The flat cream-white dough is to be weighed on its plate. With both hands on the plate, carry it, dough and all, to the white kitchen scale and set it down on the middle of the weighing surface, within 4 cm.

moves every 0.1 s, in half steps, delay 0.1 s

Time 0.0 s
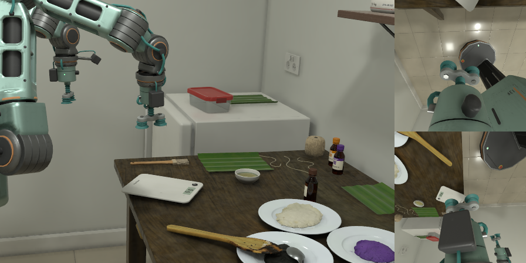C515 R473581564503599510410507457040e399503550 L407586632505600495499495400040e331515624

hold
R507504503499496497500 L508504497500500496500
R521510506498492495500 L519510490499500491500
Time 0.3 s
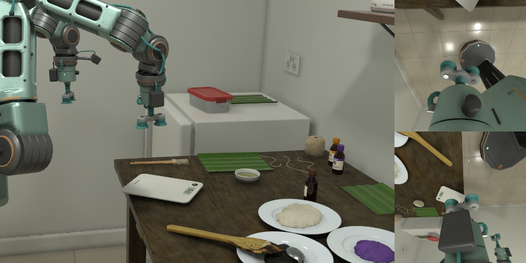C515 R473581564503599510410507457040e399503550 L407586632505600495499495400040e331515624

R538518513497486490500 L532518484499502487500
R553526518499480487500 L547524479499502480500
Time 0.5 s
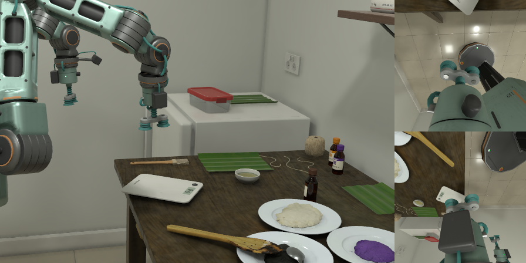C515 R477583565506599509413510451040e402503553 L410588630510599495498495400040e331517626

R565534521498474484500 L558530471499502474500
R571538521495470481500 L567536466499502470500
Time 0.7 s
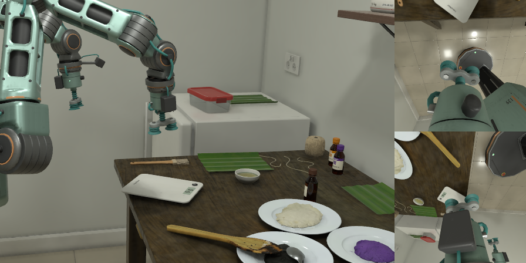C515 R484587567511599509419514444040e408505557 L416592627519598495497495400040e333519629

R575542522495468481500 L571542465500504468500
R576544525495468479500 L571544465498504465500
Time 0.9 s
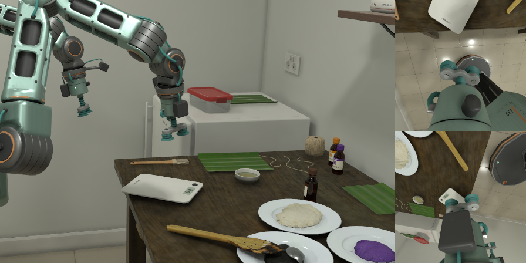C515 R492591570517598508427518434040e413507561 L424596623530595494495495400040e335523632

R577544523495468479500 L572544463498504465500
R575544522495468479500 L572546463498504465500
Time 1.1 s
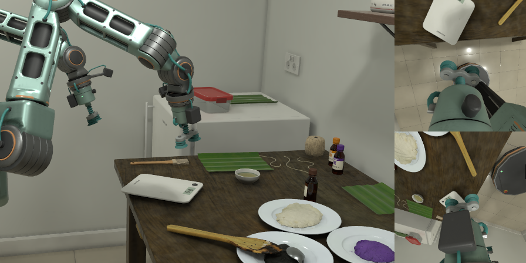C515 R498595572521597508434520428040e417509564 L430600621539592493494495400040e337525634

R572546524495468479500 L569548465498502465500
R572548524496468477500e553540540 L569550465498502465500
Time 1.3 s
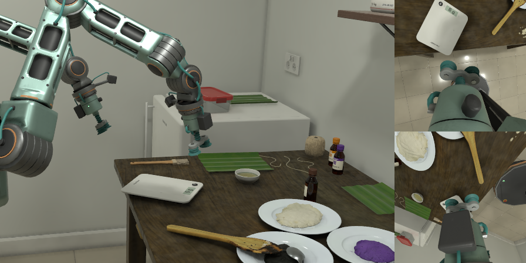C515 R506599574527596509444523420040e423512567 L437605617549587492492496400040e340530636

R572550524498468478500e555544536 L569552465498504465500
R573550522497468480500 L569554466498504465500
